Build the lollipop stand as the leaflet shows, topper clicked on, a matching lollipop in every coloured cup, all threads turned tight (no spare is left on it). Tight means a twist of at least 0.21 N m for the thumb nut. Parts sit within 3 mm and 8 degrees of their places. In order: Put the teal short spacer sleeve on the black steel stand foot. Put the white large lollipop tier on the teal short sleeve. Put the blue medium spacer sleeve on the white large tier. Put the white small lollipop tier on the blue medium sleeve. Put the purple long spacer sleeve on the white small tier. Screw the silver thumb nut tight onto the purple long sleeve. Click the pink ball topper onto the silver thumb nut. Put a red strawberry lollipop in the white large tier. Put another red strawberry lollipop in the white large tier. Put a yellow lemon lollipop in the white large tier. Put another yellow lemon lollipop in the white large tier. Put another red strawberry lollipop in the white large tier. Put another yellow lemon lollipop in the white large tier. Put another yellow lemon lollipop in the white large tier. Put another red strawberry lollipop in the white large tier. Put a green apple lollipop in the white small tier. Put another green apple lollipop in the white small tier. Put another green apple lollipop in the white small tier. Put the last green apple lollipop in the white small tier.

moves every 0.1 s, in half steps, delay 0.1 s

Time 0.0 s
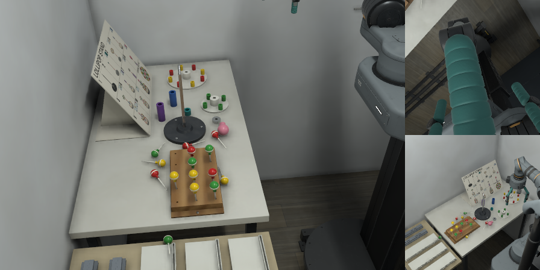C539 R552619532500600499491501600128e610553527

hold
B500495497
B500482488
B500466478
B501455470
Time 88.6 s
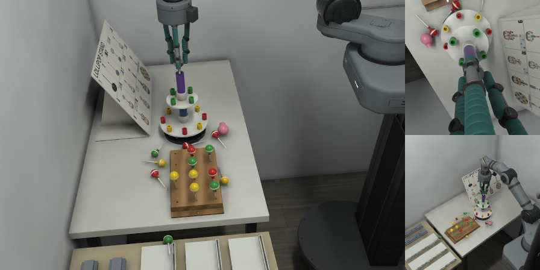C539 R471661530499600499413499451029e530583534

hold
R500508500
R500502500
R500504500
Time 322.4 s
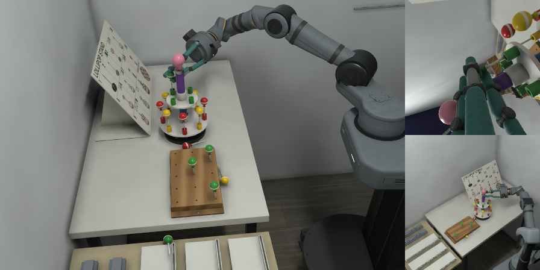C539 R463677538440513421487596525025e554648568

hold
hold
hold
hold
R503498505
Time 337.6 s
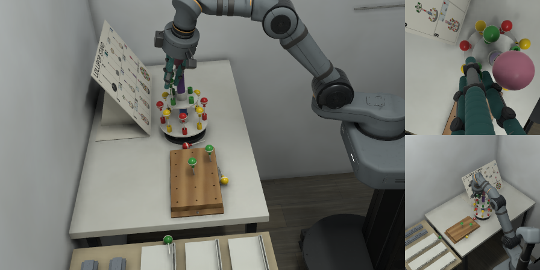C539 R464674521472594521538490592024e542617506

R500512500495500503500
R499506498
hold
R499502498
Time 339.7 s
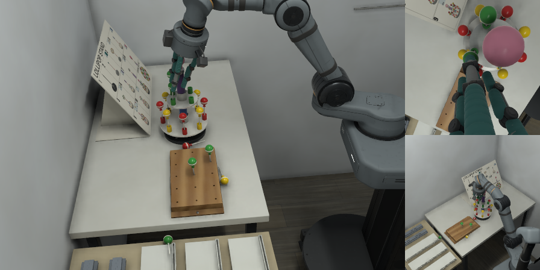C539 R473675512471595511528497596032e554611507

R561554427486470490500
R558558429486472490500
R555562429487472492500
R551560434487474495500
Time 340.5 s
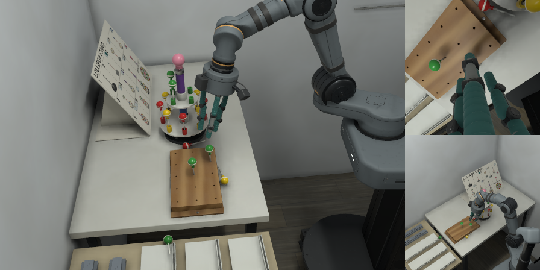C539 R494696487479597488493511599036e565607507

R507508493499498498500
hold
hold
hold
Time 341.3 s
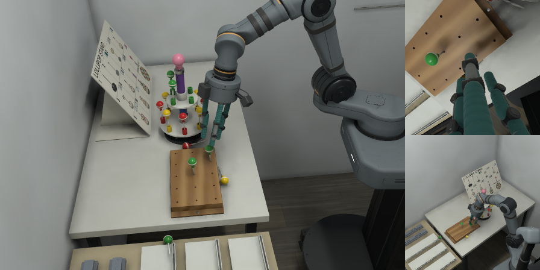C539 R495702484480597486491512599036e563608506

R490540493497498500500
R492534496
R496522498
R499512498
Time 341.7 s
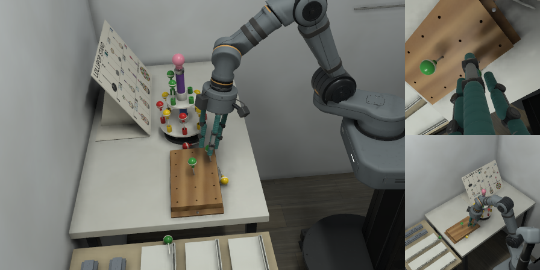C539 R494710483481597485490513599036e559610506

R499504498
hold
hold
R500500500501500502480
hold
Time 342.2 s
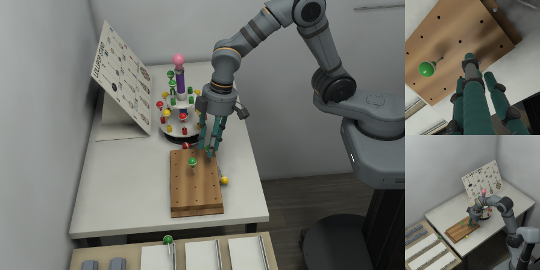C539 R493710483480597485490513599036e558610505

R500500500500500500500
hold
hold
hold
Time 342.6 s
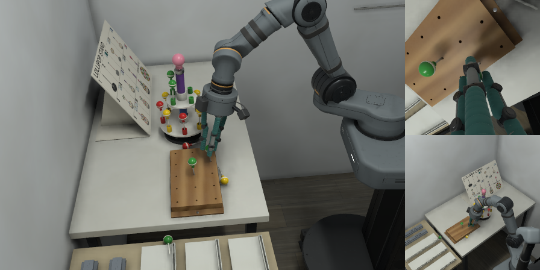C539 R493710483480597485490513599025e558610505

hold
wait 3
R500490500
R500480500
R500462500
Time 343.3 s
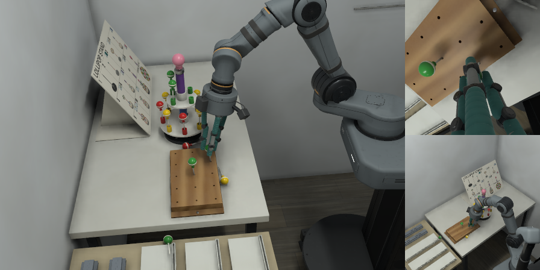C539 R493710483480597485490513599024e558610505

R501446504
R501436522
R499432543500500500500
R498432566498500501500
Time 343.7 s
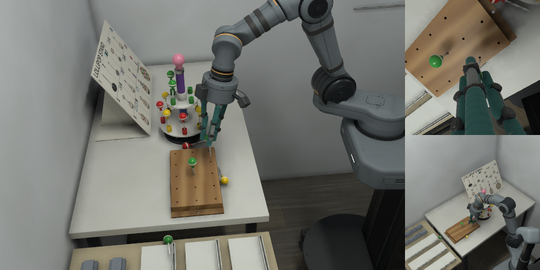C539 R493699484480597485490513599024e563608507

R497436578497498502500
R497440586498498504500
R497446588498498504500
R493452591498498504500
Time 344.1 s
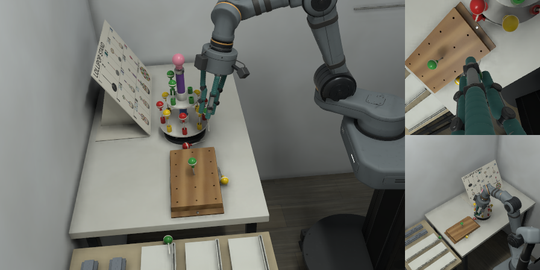C539 R493685500478596483488514598024e568606514

R489454591498498504500
R483460590498498504500
R475466586498498504500
R466476583
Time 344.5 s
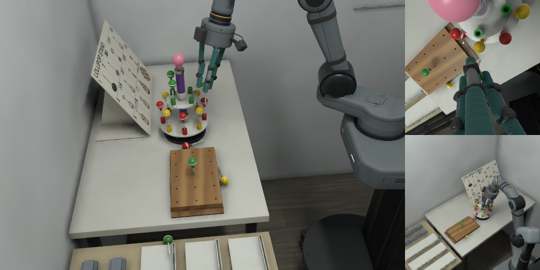C539 R491675519475595481486516598024e567608523

R459484576498500504500
R458490562499500506500
R464494546
R473498527
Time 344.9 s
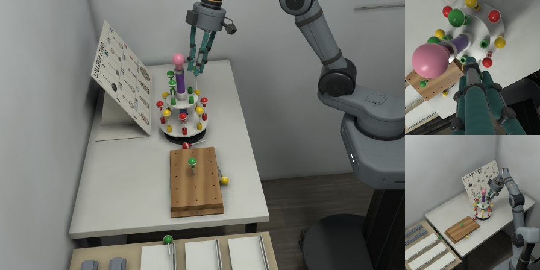C539 R483670535473594479485517597024e557614532

R479502515501498502500
hold
R497500502
hold
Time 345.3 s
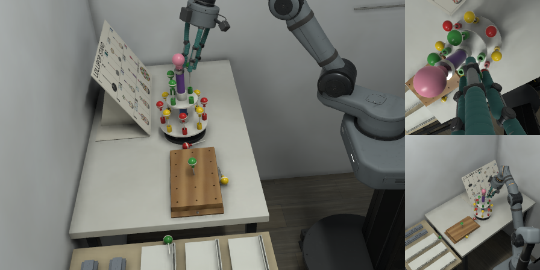C539 R479670539472594479483517597024e552618535

hold
R498504501
R498508501
R497512500
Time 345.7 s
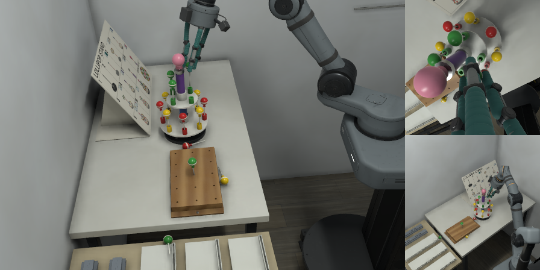C539 R478670539472594479484516597024e552618535

R499512498
R500512500
R500508500
R500504500
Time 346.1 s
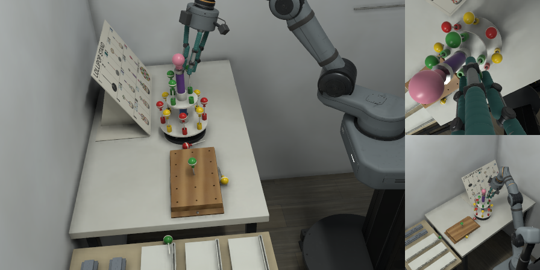C539 R478673539472594479483517597024e552617535

R500502500
hold
hold
R500508500503500498500
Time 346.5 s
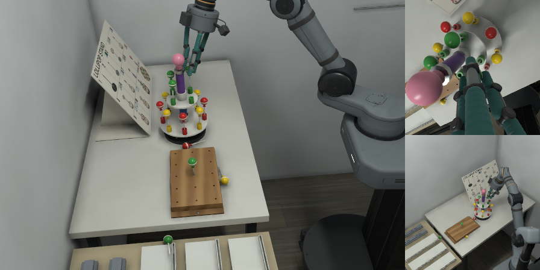C539 R478673539472594479484517597024e553617535

R500516500505500497500
R499518498505500497500
R500512500503500498500
R501506502
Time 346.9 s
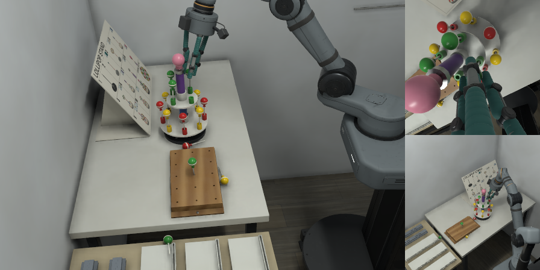C539 R478676539474595482484514598024e552617534

hold
hold
R500500503500500497510
R500500503500500497506
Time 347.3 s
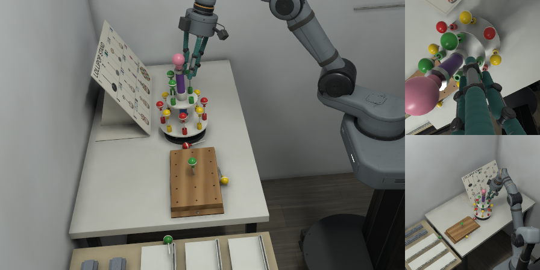C539 R478677539474595482484514598024e552617534

hold
R500500497
hold
hold
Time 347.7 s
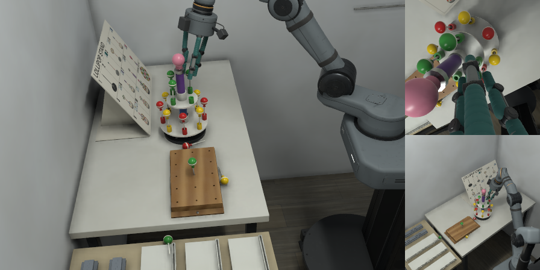C539 R478677539475595482484514598030e551618534

hold
R503494500500500500506
R504484502
R507470507
R513460505
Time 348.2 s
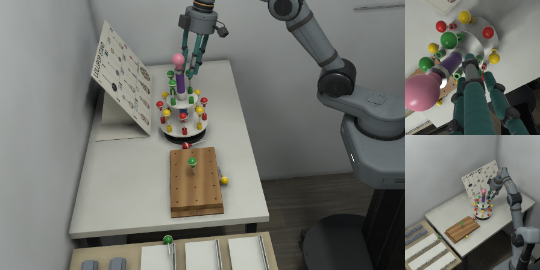C539 R479673540475595482484514598036e551618534

R520456493503496500500
R529462475506488501500
R534484444509480499500
R536506420510472497500
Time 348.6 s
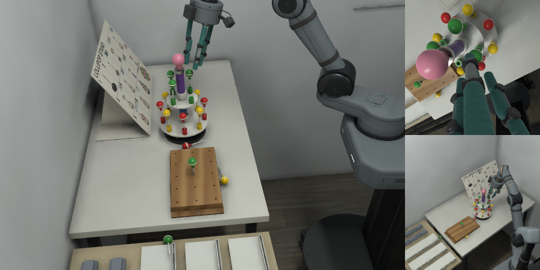C539 R484666536475595483478511597036e554616532

R528524404510468497500
R518532401512468499500e523484457
R506540402512468496500e505494459
R499546405510468497500e491500457
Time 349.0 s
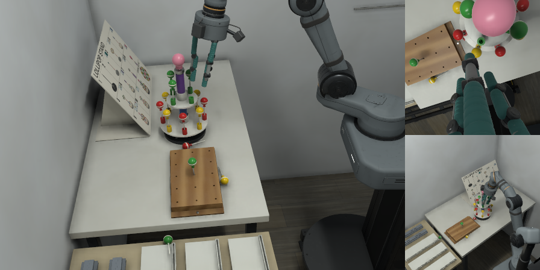C539 R489672516479597487457503590036e562610522

R492552405510470497500e482504454
R488554403509470499500
R486552404508470497500
R483552407508472497500
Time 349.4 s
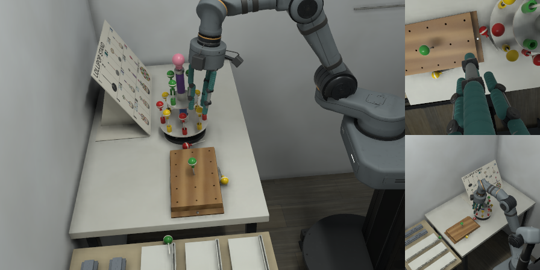C539 R487683496484598490437498578036e558611512

R481552408508474497500
R483550411506474498500
R485542424504478499500
R488534442503484500500
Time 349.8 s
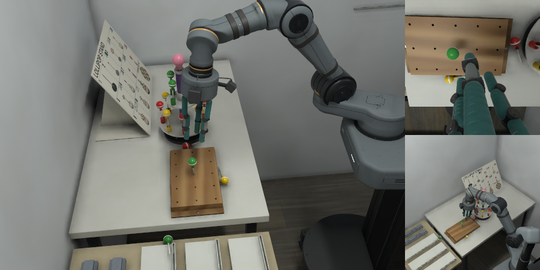C539 R484694476488599493423495564036e549615500

R492522461503490500500
R495514476500492500500
R497506490500496500500
R499502498
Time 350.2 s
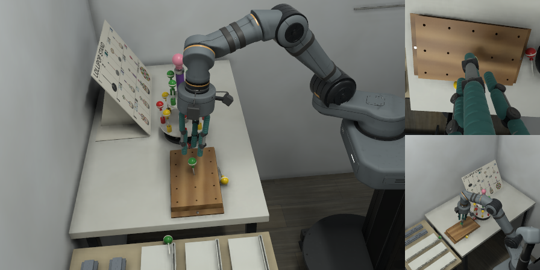C539 R482698469489599494419495558036e545618494

hold
hold
R500506500
R497518500
R496532498
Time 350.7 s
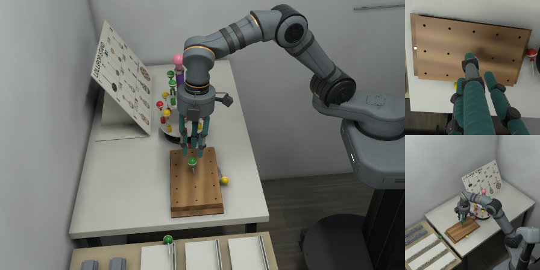C539 R482699469489599494419494558036e545618494

R496542498
R496542498
R497536500
R497522500
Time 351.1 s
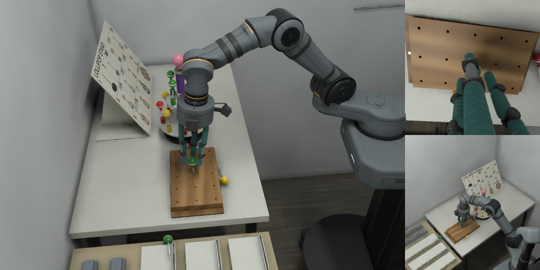C539 R481708468489599494419495558036e543621493

R498512501
hold
R500502500
R499500498500500500480
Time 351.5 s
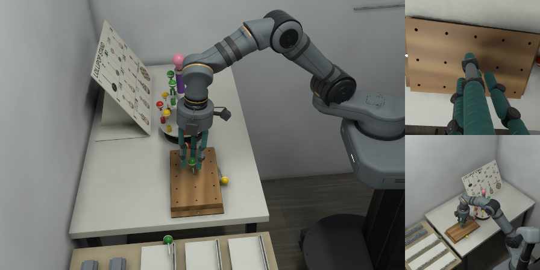C539 R481710468489599494419495558036e542622493

hold
hold
hold
hold
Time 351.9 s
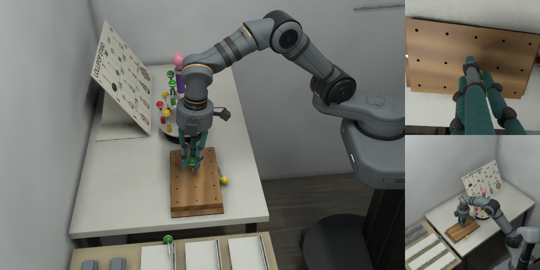C539 R480710468489599494419495558026e541622493

hold
hold
hold
hold
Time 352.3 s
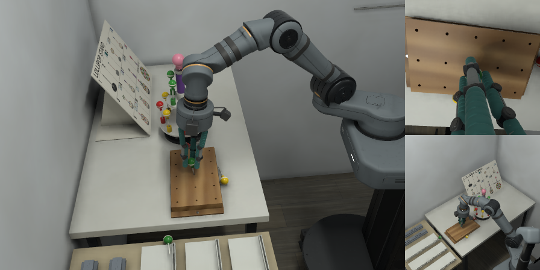C539 R480710468489599494419495558024e541622493

R501490502
R501478502
R501458502
R502442506
R501430526501500502500
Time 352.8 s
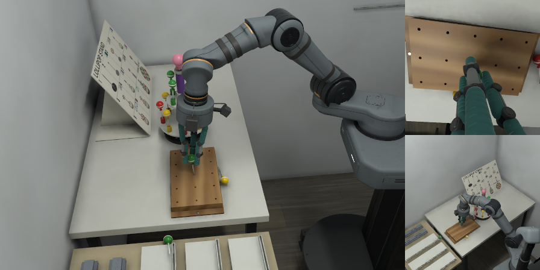C539 R481706469489599494419495558024e543620493

R504428551501498502500
R505428573
R504432581
R502438585503500500500
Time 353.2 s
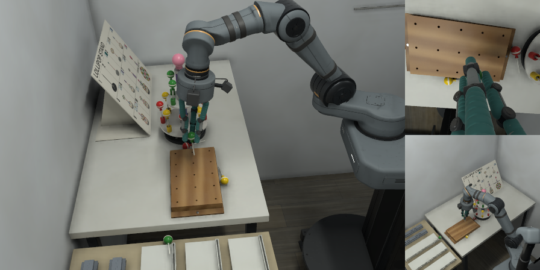C539 R481690478488599494418493557024e547616499

R501442590
R498448594501498502500
R498454597
R497462596
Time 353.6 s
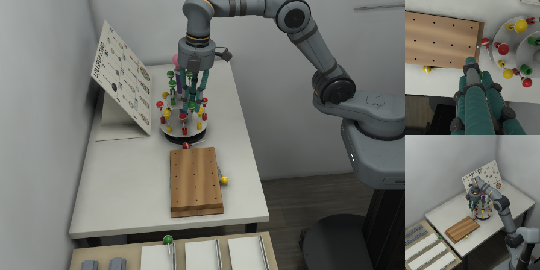C539 R482677497486599495418492557024e549614507

R495472592503500500500
R495482580
R496488564
R497496544
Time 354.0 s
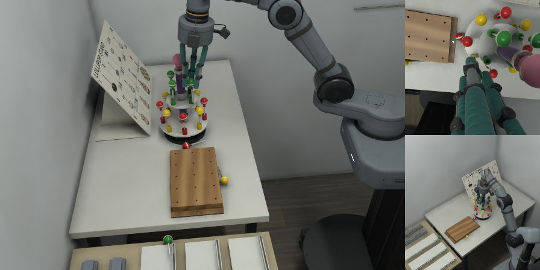C539 R481670516486599495418491556024e547616516

R497500527501500502500
R498502514
hold
hold
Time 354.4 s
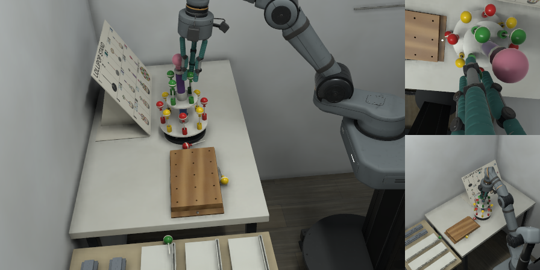C539 R480670523485599495418490556024e546617519

hold
R499504498499500506500
R499506498498500511500
R502506499500500510500
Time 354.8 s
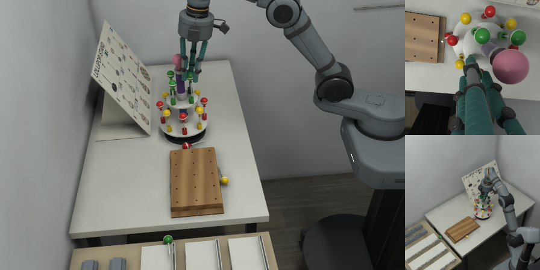C539 R480671523483598495418488556024e547616519

R502506499
R499512498
R497516500
R498520501497500500500e499506513
